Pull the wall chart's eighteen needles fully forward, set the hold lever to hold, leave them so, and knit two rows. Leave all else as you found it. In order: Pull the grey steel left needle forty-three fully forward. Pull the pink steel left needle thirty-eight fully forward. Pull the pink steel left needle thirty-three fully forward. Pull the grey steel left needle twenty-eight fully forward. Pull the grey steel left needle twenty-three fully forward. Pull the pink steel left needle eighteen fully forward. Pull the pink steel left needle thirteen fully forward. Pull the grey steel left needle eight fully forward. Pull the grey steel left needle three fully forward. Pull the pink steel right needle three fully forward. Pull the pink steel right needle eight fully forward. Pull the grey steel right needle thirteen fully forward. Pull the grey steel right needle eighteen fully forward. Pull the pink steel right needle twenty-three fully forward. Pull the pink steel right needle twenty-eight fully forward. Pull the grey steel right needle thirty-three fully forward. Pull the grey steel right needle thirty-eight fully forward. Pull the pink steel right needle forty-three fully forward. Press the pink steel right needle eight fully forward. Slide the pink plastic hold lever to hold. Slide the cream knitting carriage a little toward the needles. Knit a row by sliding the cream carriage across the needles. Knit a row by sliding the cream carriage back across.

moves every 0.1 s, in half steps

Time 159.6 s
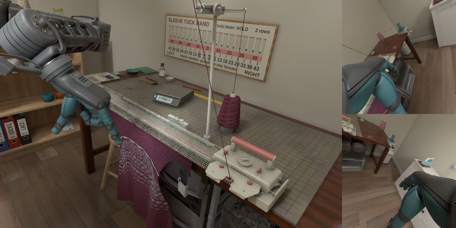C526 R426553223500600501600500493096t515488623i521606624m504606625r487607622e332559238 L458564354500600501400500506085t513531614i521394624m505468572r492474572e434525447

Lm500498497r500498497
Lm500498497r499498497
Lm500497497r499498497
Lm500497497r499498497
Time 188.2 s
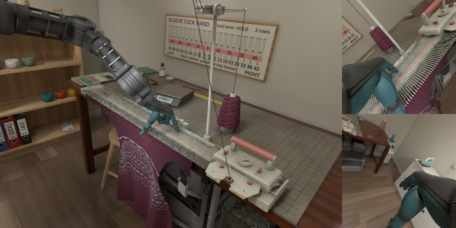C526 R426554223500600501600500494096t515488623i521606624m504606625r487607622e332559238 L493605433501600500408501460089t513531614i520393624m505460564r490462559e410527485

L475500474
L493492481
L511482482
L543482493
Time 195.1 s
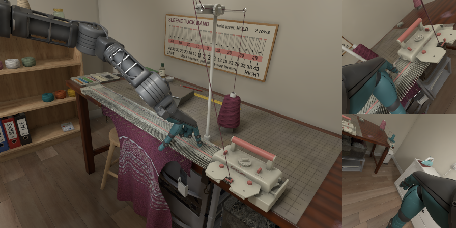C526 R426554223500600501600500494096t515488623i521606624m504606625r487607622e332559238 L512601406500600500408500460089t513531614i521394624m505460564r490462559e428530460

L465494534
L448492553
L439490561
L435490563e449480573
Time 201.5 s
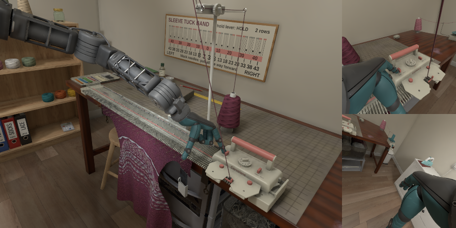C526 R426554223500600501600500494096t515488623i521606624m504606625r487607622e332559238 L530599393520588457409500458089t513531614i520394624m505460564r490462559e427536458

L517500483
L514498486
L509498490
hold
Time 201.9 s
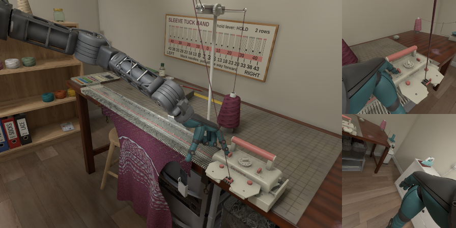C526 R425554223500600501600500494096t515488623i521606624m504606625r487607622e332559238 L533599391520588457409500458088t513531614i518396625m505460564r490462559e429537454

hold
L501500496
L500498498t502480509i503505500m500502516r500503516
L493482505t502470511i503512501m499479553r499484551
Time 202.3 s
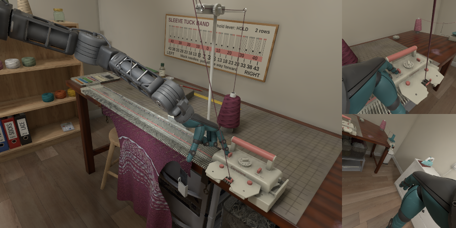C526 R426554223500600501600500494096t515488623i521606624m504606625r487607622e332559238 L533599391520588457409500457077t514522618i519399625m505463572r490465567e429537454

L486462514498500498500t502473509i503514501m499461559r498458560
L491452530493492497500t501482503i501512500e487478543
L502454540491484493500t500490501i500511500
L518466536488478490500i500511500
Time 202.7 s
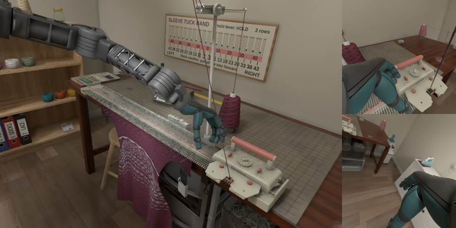C526 R426554223500600501600500494096t515488623i521606624m504606625r487607622e332559238 L532589398528585455413502450063t515497626i521415625m504423626r488422621e426533461

L527484528484474488500t500496498i500505500
L532494523484474488500t500492499i500505500
L536496521486474488500t500489500i500503500
L538498520486472486500t500496500i500504500m500501499
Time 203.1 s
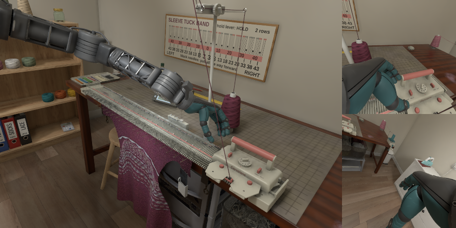C526 R426554223500600501600500494096t515488623i521606624m504606625r487607622e332559238 L540587402544576452425502434052t515488625i521421626m504422626r488422621e426536460

L538500520484472486500t500487499i500509499m500504499
L531502517486476490500t500497500i500502500m500501500
L527498516489482492500t500488499i500505500m500502500
L520500511493486493500t500502500i500496500m500497500e506502485
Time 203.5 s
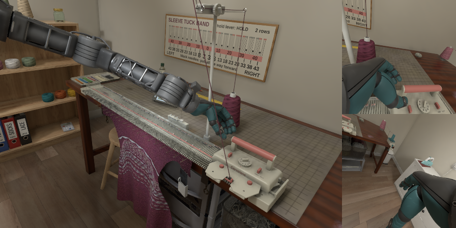C526 R426554223500600501600500494096t515488623i521606624m504606625r487607622e332559238 L547587406557568453436500423039t515480624i521427625m504425625r488422621e427540456

L515500508495488495500
L509498503
Li500498500
hold
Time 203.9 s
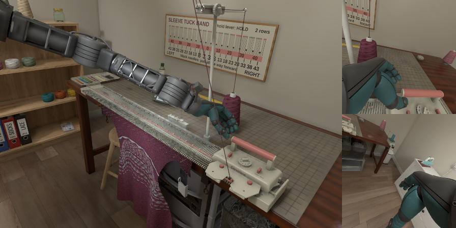C526 R426554223500600501600500494096t515488623i521606624m504606625r487607622e332559238 L549586407560566455440500420046t515484624i521423625m504422625r488422621e427540454

hold
L514516486t500495500i500504500m500504500r500505500
L526530471
L528534463i500504500m500504500r500505500
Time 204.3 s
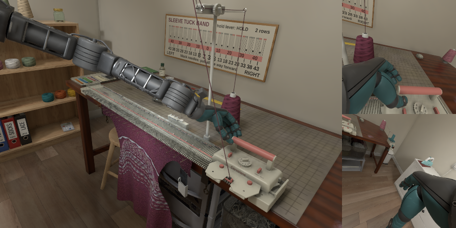C526 R426554223500600501600500494096t515488623i521606624m504606625r487607622e332559238 L552590403560566455439500420039t515480624i521426625m504425625r488426621e429541448

L524528472t500496500i500504500m500504500r500505500
L517520483t500497500i500504500m500504500r500505500
L511512490t500497500i500504500m500504500r500505500
L505506495t500497500i500504500m500504500r500505500
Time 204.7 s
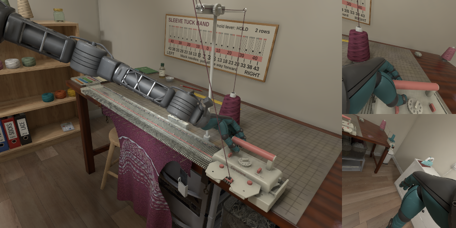C526 R426554223500600501600500494096t515488623i521606624m504606625r487607622e332559238 L555594399560566455439500420032t515477624i521430625m504430625r488431621e431542438

Lt500497500i500504500m500504500r500505500
Lt500497500i500504500m500504500r500505500
Lt500496500i500504500m500504500r499500500
Li500504500m500504500r500499500
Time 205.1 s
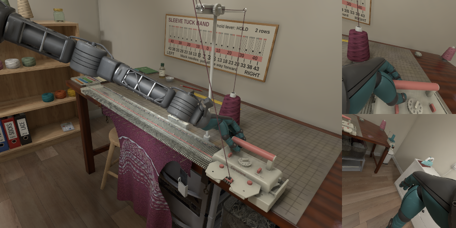C526 R426554223500600501600500494096t515488623i521606624m504606625r487607622e332559238 L556594400560566455440500420023t516473624i521435625m504435625r487434622e431542437

Lt499496500i500504500m500504500
Lt499496500i500504500m500504500
Lt500496500i500504500m500504500
Lt500496500i500504500m500504500
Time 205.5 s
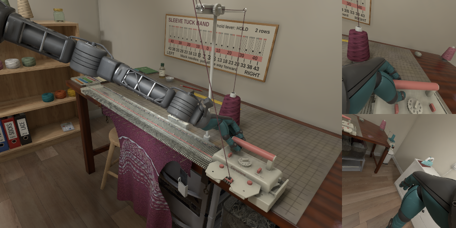C526 R426554223500600501600500494096t515488623i521606624m504606625r487607622e332559238 L556594399560566455440500420014t515468624i521440625m504439625r488433622e431542437

Lt500496500i500505500m500505500
Lt500496500i500499500m500505500
Lt500496500i500499500m500506500
Lt500496500m500506499
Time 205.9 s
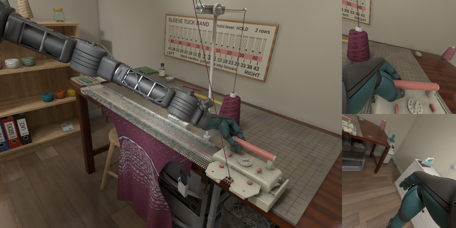C526 R426554223500600501600500494096t515488623i521606624m504606625r487607622e332559238 L556594399560566455440500420008t515464624i521440626m504443626r488433622e431542437

Lt500496500m500507499
Lt500498500
Lt501489496i500508497m500505497r500502499
Lt503477490i499515495m500508495r500504499
Lt505469484i499519492m500511493r500505499
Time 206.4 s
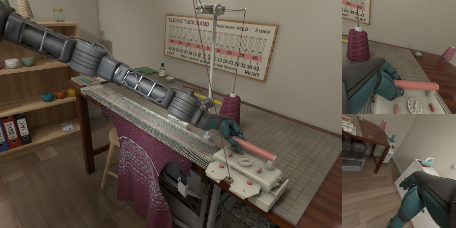C526 R426554223500600501600500494096t515488623i521606624m504606625r487607622e332559238 L556595399560566455439500420002t514460623i521441625m504444626r488434621e431542437

L498498500t505472486m501512494
Lt506475487r500505498
Lt506477488i500516493r500506498
hold
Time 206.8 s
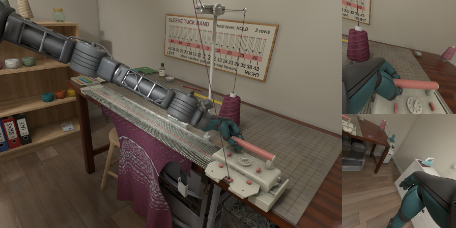C526 R426554223500600501600500494096t515488623i521606624m504606625r487607622e332559238 L556595399560567455439501420000t513456622i522444624m505448625r488435621e431543437

Lm499508496
L498494502
L484492517
L464492538t507477489i498516493r500505499
L439492563e466502613
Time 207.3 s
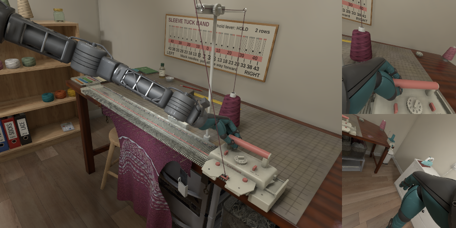C526 R426553223500600501600500494096t515488623i521606624m504606625r487607622e332559238 L552595403560567455440501420000t513456622i522444624m504447625r488435621e429544444

L425492577e450496628
L419492584e441496623
L417492587e434490614
L417492587e428482607
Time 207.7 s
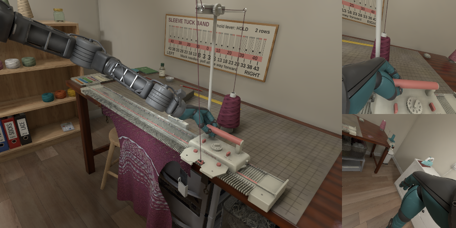C526 R426553223500600501600500494096t515488623i521606624m504606625r487607622e332559238 L536595419560566455439501420000t513456622i521444624m504447625r488435621e418543468

L415492587t508477489i498517493r500506498e427478597
L413492589498500500500e423472590
L413492589e420466582
L412492591e417460576
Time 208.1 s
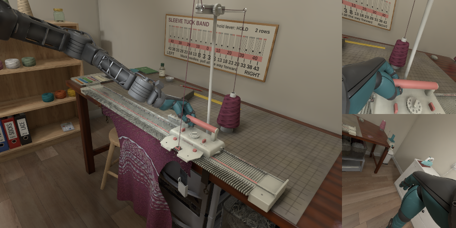C526 R426553223500600501600500494096t515488623i521606624m504606625r487607622e332559238 L520595437560566454439501421000t513456622i518444624m504447625r487434621e403539486

L410492594e418454568
L408492594
L410492594
L410492594t509478489
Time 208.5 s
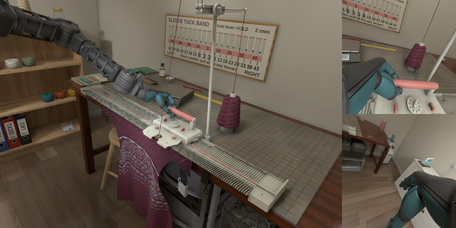C526 R426553223500600501600500494096t515488623i521606624m504606625r487607622e332559238 L502595454560566454439501421000t513456622i518444624m504447625r487434621e386530499

L408492594
L408492594t506475487i502516493r501504499
L410494592
L429492572
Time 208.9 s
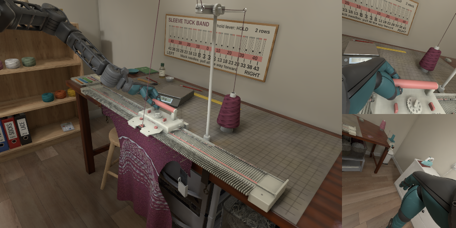C526 R426553223500600501600500494096t515488623i521606624m504606625r487607622e332559238 L485595472560566454439501421000t513455622i521444625m504447625r488434621e371517505

L453492548m501510495r500504499
L469492531
L470492529
L471490531500498502500
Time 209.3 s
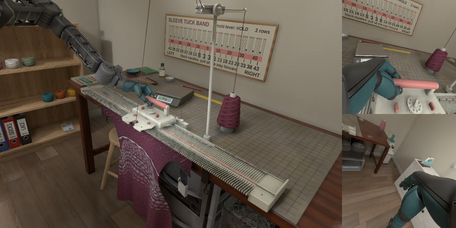C526 R426553222500600501600500494096t515488623i521606624m504606625r487607622e332559238 L479595478560566454439501421000t514455622i521443625m505447625r488434621e366512506

Re500502500 L471490531e468486503
L471490531e464492504
Re502504500 L471490531e460496502
Re502500502 L462490541e452494502
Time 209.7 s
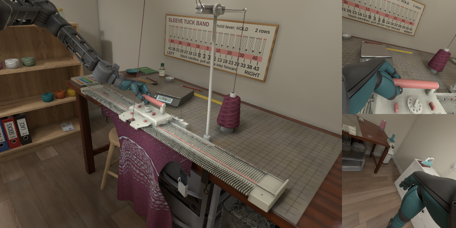C526 R426553222500600501600500494096t515488623i521606624m504606625r487607622e332559237 L475595483560566454439500421000t514455622i521443625m505446625r488434621e361512506

Re501500504 L445490560e431494499
Re502500502 L428490579e408498497
Re500500500 L416490591e391508489
L410490596e383518481
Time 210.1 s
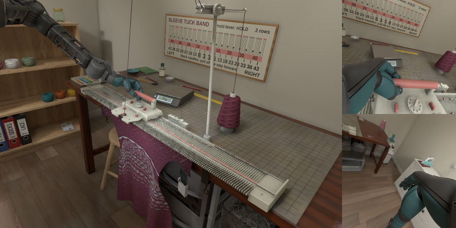C526 R426553222500600501600500494096t515488623i521606624m504606625r487607622e332559238 L463595495559566454439500421000t513455622i521443625m505446625r488434621e346512506

Re495496497 L409490598e386524472
L407490598e398520468
L407490598
L407490600
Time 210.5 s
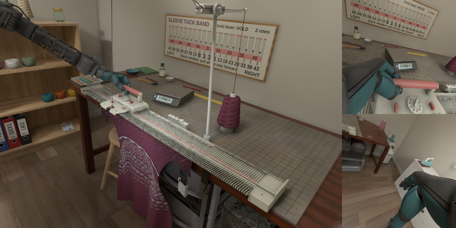C526 R426553222500600501600500494096t515488623i521606624m504606625r487607622e332558238 L446595512560566454439500421000t513455622i521443625m505446625r488434621e327518500

L405488601e443490475
L405488601e461486482
L407488600e467492483
L407488600
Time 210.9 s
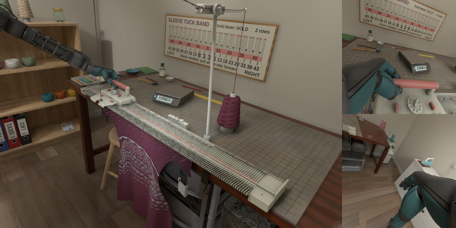C526 R426553222500600501600500494096t515488623i521606624m504606625r487607622e332559238 L428595530559566454439500421000t513455622i521443625m505447625r488434621e318518496

L410488596
L417488589
L434488569
L457488548
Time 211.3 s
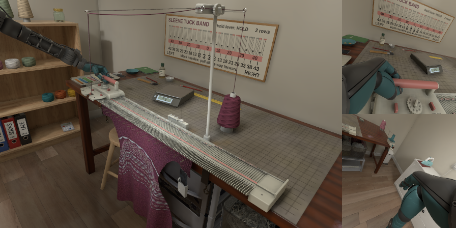C526 R426554223500600501600500494096t515488623i521606624m504606625r487607622e332558238 L412595547560566455439500420000t513455622i521443625m505447625r488434621e315519494

L490488514
L519488483
L552488449
L579488422
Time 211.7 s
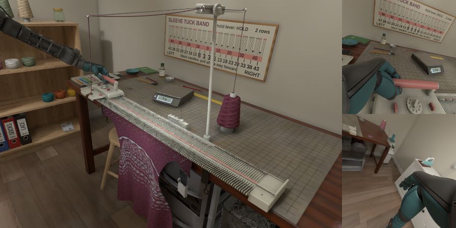C526 R425554223500600501600500494096t515488623i521606624m504606625r487607622e332558238 L415595545560567455440500420000t513455622i521443625m505447625r488433621e315518495

L589490411
L587490413
L587488413
L590488408
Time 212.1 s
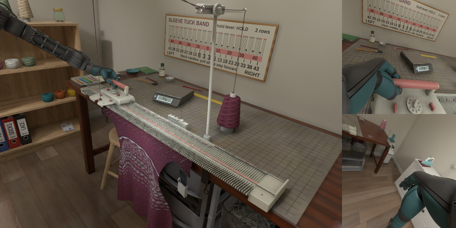C526 R425554223500600501600500494096t515488623i521606624m504606625r487607622e332558238 L431595527560567456441500420000t512455621i521444625m505447625r488434621e319517497

L594490406
L594490406
L596490403r500503500
L597490401e569502525
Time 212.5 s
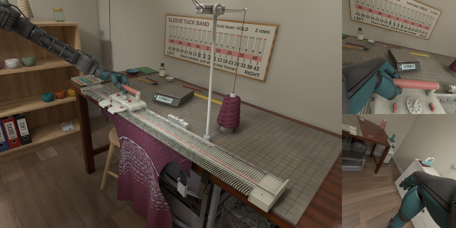C526 R425554223500600501600500494096t515488623i521606624m504606625r487607622e332558238 L448595510560567456441500419000t512454621i521444624m505447625r488434621e329518501

L597490401e581500525
L595490401
L595490401
L597490401
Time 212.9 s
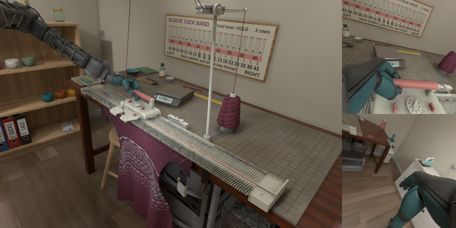C526 R425554223500600501600500494096t515488623i521606624m504606625r487607622e332559237 L466595492560567456441500419000t512454621i521444624m505448625r488434621e346519505

L595490401e627476510
L596490403
L597490401
Re498500500 L595490401e616500479
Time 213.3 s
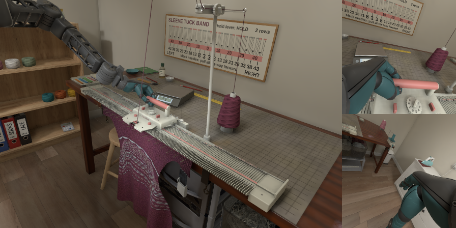C526 R425554223500600501600500494096t515488623i521606624m504606625r487607622e332559238 L483595474560567456440500420000t512454621i521444624m505448625r488434621e371515505

L595490401e607514470
L597490399e598524466
L597490399e596528458
L595490399e590530453
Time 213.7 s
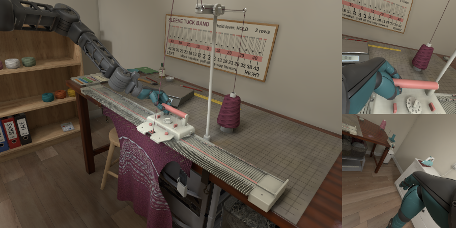C526 R425554223500600501600500494096t515488623i521606624m504606625r487607622e332559237 L500595457560567456441501420000t512454621i522444624m505448625r488434621e391519498

L595490399e588532445
L595490399e583534440
L595492401e580536432
L595492401
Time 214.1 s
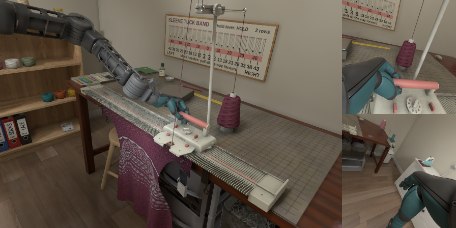C526 R425554223500600501600500494096t515488623i521606624m504606625r487607622e332559237 L518595438560567456440501420000t512454621i522445624m505448625r488434621e408526486

L593492402
L593492402
L593492402e571514399
L590492404e565510392
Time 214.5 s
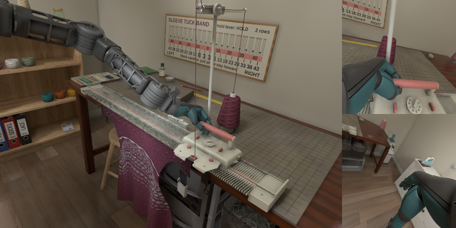C526 R425554223500600501600500494096t515488623i521606624m504606625r487607622e332559237 L536595420560567456440501420000t512454621i522445624m505448625r489434621e423531468

L585492411e553512390
L576492421e541510392
L557492438e530506410
L540492457e518504434
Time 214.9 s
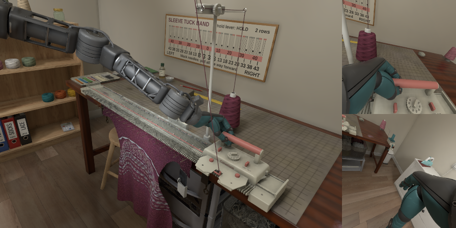C526 R425554223500600501600500494096t515488623i521606624m504606625r487607622e332559237 L551595404560567456440501420000t513454621i522444624m505448625r489434621e432533446

L522492476e508502462
Le504498485
hold
hold
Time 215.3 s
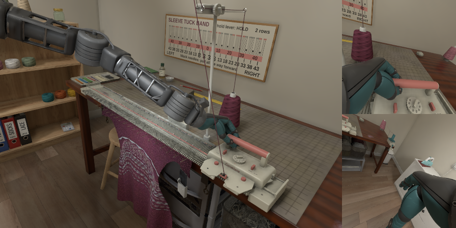C526 R425554223500600501600500494096t515488623i521606624m504606625r487607622e332558238 L553595402560567456440501420000t513454621i522444624m505448625r489434621e433534442

hold
hold
Lt506479489i498513494m500508496r499502500
Lt502491496i499506498m500503498r500501500
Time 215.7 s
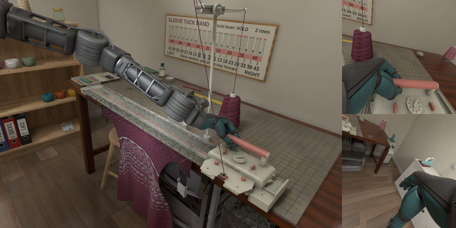C526 R425554223500600501600500494096t515488623i521606624m504606625r487607622e332559238 L553595402560567456440501420000t513454621i521444624m505448625r489434621e433534442

Lt500501500i500499500m500499500r500499500
Lt500503500i501497500m500497500r500497500
Lt500504500i501496500m500495500r500495500
Lt501517502i501486500m500487500r500490501
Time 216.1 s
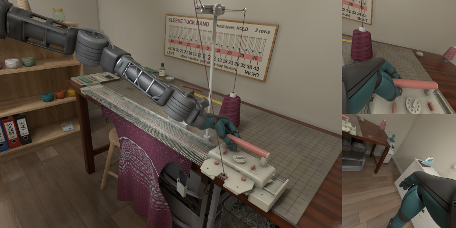C526 R426554223500600501600500494096t515488623i521606624m504606625r487607622e332559238 L553595401560566455440500420000t512458621i521440625m504445625r488431621e433534442

Lt503535502i500473500m500476500r500481502
Lt503545501i500459498m500464500r500468501
Lt502542499i499464498m500460500r500476500
Lt501524499i500480499r499484499
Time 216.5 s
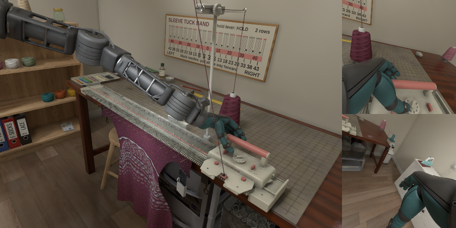C526 R426554223500600501600500494096t515488623i521606624m504606625r487607622e332559238 L554594401560566455440500420081t515501624i522401624m504409626r488402623e433533442

Lt500511499m500485499r499492499
Li500500501
Lt500501500
hold
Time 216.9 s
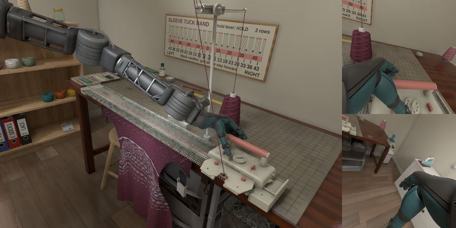C526 R426554223500600501600500494096t515488623i521606624m504606625r487607622e332559238 L554594401560566455440500420096t515512623i521394624m504394625r487394622e433533442

hold
hold
hold
hold
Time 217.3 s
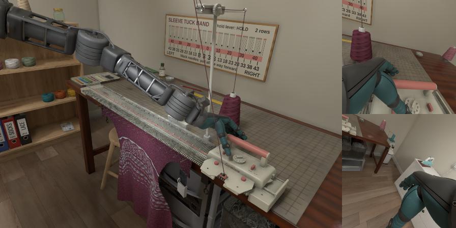C526 R426554223500600501600500494096t515488623i521606624m504606625r487607622e332559238 L554594401560566455440500420096t515512623i521396625m504394625r487394622e433533442

L498498500
hold
hold
L498498500
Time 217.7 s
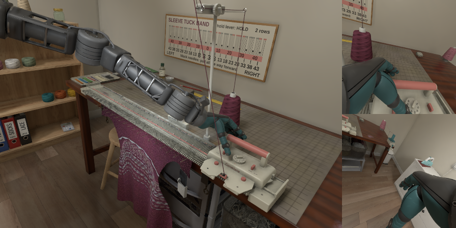C526 R426554223500600501600500494096t515488623i521606624m504606625r487607622e332559238 L553594402560566455440500420096t515512623i521396625m504394625r487394622e433533442

hold
L496496503
L493492505
L485484510
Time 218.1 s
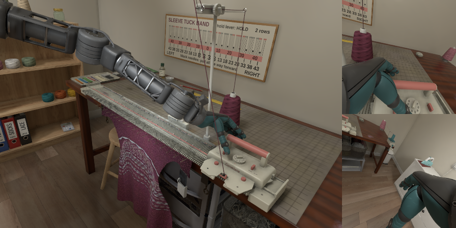C526 R426554223500600501600500494096t515488623i521606624m504606625r487607622e332559238 L552593402560566455440500420096t515512623i521396625m504394625r487394622e433533444

L477474518
L456460526502502502500
L434448529505504505500e472460592
L419448525508504511500e468452588
